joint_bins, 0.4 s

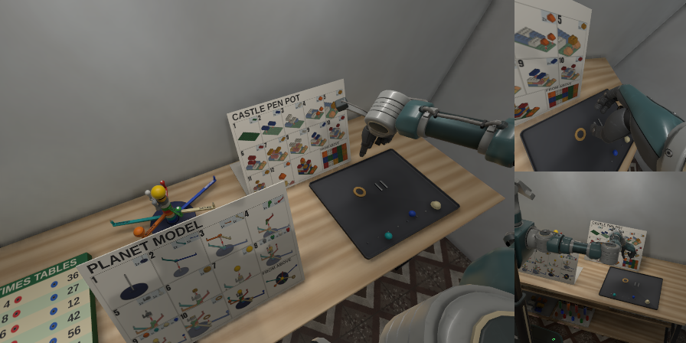R joints 89 87 -106 99 49 -64 83, 469 -539 188, -1 1 -100, 55 -83 -1, 28, tips 15 25 124, 24 68 125, 6 69 125, -10 40 66, -21 39 60. Torso joints 748. Base. Head -24 50. Camera 123 -38 704, 59 -26 -77, -41 -91 0

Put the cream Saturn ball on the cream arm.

117 135 127 110 130 117 163 77 128 128 128 128 128 128 128 128 128 128 128 128 128 128 128 128 128 128 128 128 128
